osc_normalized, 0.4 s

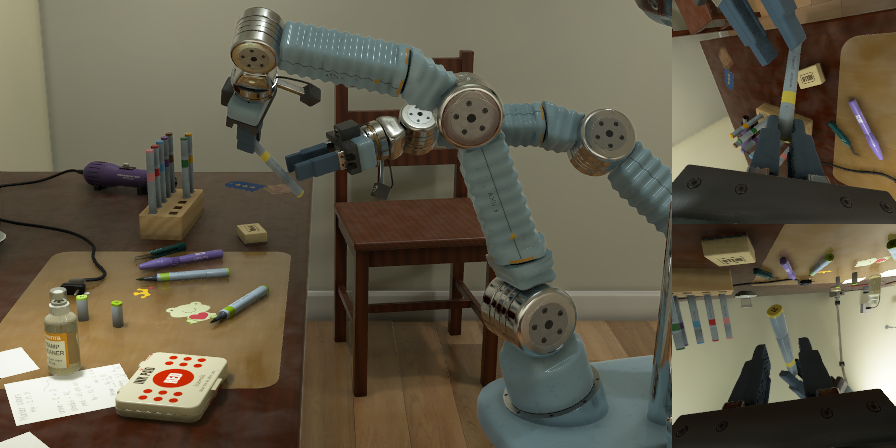R 303 518 141, -9 97 -22, -99 -11 -9, 34. L 287 601 196, 62 -4 -78, -66 50 -55, 15. Camera -1251 887 555, 92 -26 -31, -27 -96 0

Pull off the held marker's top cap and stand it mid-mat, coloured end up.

[-0.016, 0.139, -0.058, -0.005, -0.012, 0.001, 0.28, 0.000, 0.000, 0.000, 0.000, 0.000, 0.000, 1.00]
